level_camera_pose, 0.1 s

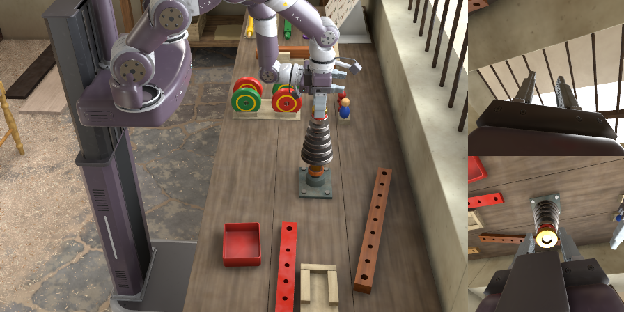R 200 789 1233, 0 100 0, 9 0 100, 52. L 293 817 1417, 97 10 -22, 24 -45 86, 42. Base. Camera 1869, -3 61 79, 100 5 0
R550697558500600500509500600052 L573704604597510478524455586042 B500500500

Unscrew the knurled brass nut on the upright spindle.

R550697558500600500508500600053
